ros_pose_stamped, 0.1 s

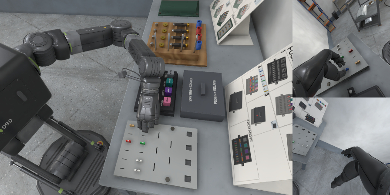R 396 -184 322, 0 0 -100, 100 0 0, 96, tips 15 -12 123, 21 106 124, 4 106 125, -13 107 122, -28 104 102. L 483 193 35, 3 -6 -100, -27 96 -7, 13, tips 15 -33 124, 24 -61 126, 6 -61 125, -10 -40 66, -22 -39 59. Base. Camera 663 -86 655, -30 51 -81, 90 43 -6
right_pose: {position: {x: 0.3960, y: -0.1840, z: 0.3218}, orientation: {x: -0.707, y: -0.707, z: 0.001, w: 0.001}}
right_gripper: {position: 0.0960}
right_thumb: {thumb_x: 0.0149, thumb_y: -0.0120, thumb_z: 0.1231}
right_index: {index_x: 0.0211, index_y: 0.1056, index_z: 0.1242}
right_middle: {middle_x: 0.0039, middle_y: 0.1063, middle_z: 0.1253}
right_ring: {ring_x: -0.0126, ring_y: 0.1067, ring_z: 0.1216}
right_little: {little_x: -0.0281, little_y: 0.1043, little_z: 0.1022}
left_pose: {position: {x: 0.4833, y: 0.1931, z: 0.0354}, orientation: {x: -0.135, y: 0.990, z: -0.034, w: 0.011}}
left_gripper: {position: 0.0129}
left_thumb: {thumb_x: 0.0151, thumb_y: -0.0330, thumb_z: 0.1240}
left_index: {index_x: 0.0236, index_y: -0.0606, index_z: 0.1257}
left_middle: {middle_x: 0.0062, middle_y: -0.0611, middle_z: 0.1251}
left_ring: {ring_x: -0.0100, ring_y: -0.0400, ring_z: 0.0659}
left_little: {little_x: -0.0217, little_y: -0.0389, little_z: 0.0593}
base: {forward: 0.0000, left: 0.0000, turn_left: 0.000}

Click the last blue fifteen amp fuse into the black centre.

right_pose: {position: {x: 0.3959, y: -0.1840, z: 0.3218}, orientation: {x: -0.707, y: -0.707, z: 0.000, w: 0.001}}
left_pose: {position: {x: 0.4827, y: 0.1930, z: 0.0333}, orientation: {x: -0.135, y: 0.990, z: -0.034, w: 0.011}}
left_gripper: {position: 0.0127}
left_thumb: {thumb_x: 0.0150, thumb_y: -0.0331, thumb_z: 0.1240}
left_index: {index_x: 0.0241, index_y: -0.0604, index_z: 0.1252}
left_ring: {ring_x: -0.0101, ring_y: -0.0399, ring_z: 0.0659}
left_little: {little_x: -0.0212, little_y: -0.0394, little_z: 0.0590}
base: {forward: 0.0001, left: 0.0000, turn_left: 0.000}
